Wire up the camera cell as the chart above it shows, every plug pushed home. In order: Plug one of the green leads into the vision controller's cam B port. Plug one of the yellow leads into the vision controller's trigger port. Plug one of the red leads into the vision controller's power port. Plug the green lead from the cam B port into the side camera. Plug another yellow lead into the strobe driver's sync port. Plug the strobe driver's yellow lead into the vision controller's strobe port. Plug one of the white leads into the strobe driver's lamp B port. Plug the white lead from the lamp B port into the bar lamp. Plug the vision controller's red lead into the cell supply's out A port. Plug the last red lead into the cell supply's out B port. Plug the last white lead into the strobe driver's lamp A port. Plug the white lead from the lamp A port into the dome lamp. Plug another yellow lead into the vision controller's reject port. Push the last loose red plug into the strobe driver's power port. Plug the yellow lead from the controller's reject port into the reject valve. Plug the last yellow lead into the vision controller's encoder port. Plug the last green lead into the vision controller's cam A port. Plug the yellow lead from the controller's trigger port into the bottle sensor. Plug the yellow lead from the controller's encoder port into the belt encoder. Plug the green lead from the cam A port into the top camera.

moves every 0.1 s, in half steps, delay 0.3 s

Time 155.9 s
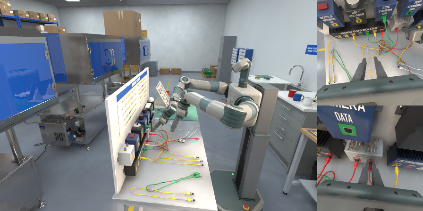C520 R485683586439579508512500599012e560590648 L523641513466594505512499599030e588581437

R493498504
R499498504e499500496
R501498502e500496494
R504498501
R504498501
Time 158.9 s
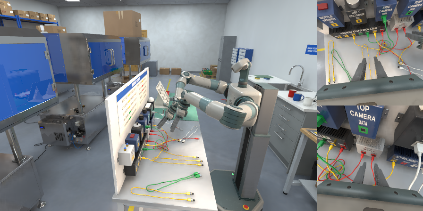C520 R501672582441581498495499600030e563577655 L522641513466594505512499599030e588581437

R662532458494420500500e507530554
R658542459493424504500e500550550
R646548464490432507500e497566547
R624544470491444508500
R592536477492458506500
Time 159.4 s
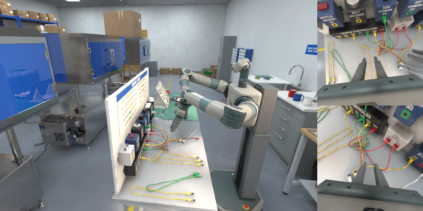C520 R531674574453583470446500584030e566575667 L522642513466594505512499599030e588581437

R560522486494472505500e498556527
R533512493e500540521
Re500524513
hold
hold
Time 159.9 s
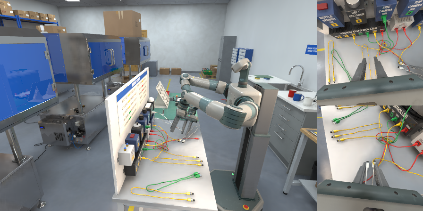C520 R553682568464579451419500559030e566587674 L522642513466594505512499599030e588581437

hold
hold
hold
R499498502
hold
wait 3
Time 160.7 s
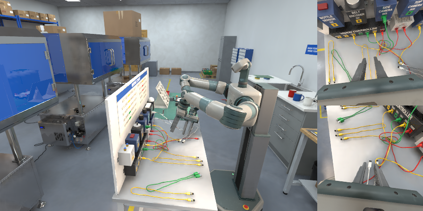C520 R555683567465579449418500557030e566590675 L522642513466594505512499599030e588581437

R499510498500500500495
R494522492
R489544482e490566491
R486560477
R489562480499500502500
R495550490
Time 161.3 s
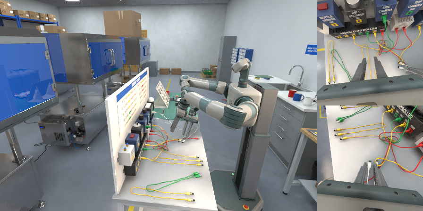C520 R554685567465579449418500557025e565592675 L522642513466594505512499599030e588581437

R499530496
hold
R502504501
hold
hold
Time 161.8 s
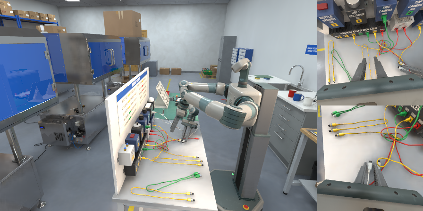C520 R552695563465579449418500557025e564605673 L522642513466594505512499599030e588581437

R501498502500500500475
hold
hold
hold
hold
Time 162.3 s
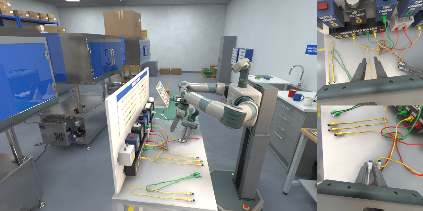C520 R552696563465579449418500557015e564606673 L522642513466594505512499599030e588581437

hold
R502484501
R503462503e501466502
R504426507500502500500e504428507
R506392516501504498500e512392510
R509364534501510498500e525368528
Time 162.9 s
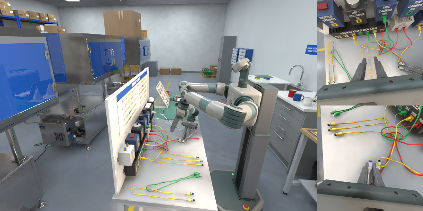C520 R552695563465579449418500557015e564606673 L522642513466594505512499599030e588581437

R515352555503518497500e539356538
R520350575503524497500e555352554
R523350586504528495500e570354560
R525352593504530495500e583356564
R526352597506530495500e597362566
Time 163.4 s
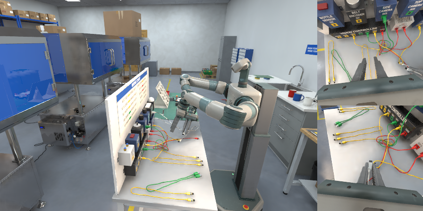C520 R553675568463579451420500561015e567586677 L522642513466594505512499599030e588581437

R526354597505530497500e609368568
R526354597503532497500e621380569
R526354597502532499500e630394569
R525352599502532499500e635410571
R526352597502532501500e636428569
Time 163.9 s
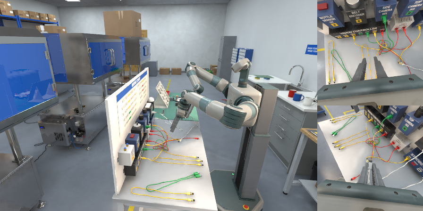C520 R557646585457581461434500575015e583558690 L522642513466594505512499599030e588581437

R526352597502532501500e635442567
R526354597502532501500e629458563
R526352597499532502500e623470557
R526352597499532502500e616480551
R526352597499530504500e606486544
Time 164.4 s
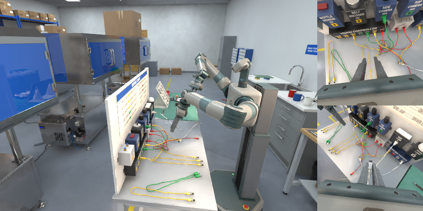C520 R561617605449582472452500588015e610540704 L522642513466594505512499599030e588581437

R526354597499530504500e589498539
R523354592499530504500e559508532
R520360587499530504500e529514523
R515364577501528504500e518504509
R507370567501526502500e505496497
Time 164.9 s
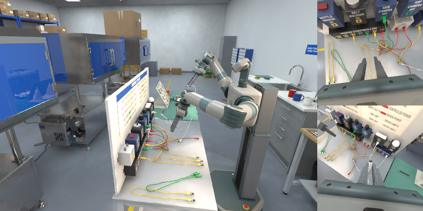C520 R565590622443580482469500595015e634536715 L522641513466594505512499599030e588581437

R505374554501524502500e494486486
R502386542500522500500e492478477
R499404533500518500500e497474476
R500446529501514498500
R502492528501512496500
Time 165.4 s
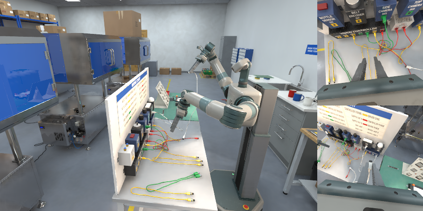C520 R568561638439579493489500599015e638536717 L522642513466594505512499599030e588581437

R507550531501512490500
R512598537498512485500
R515634542497512480500e493554544
R514654544498512479500e492562548
R507664540500510479500e485564544
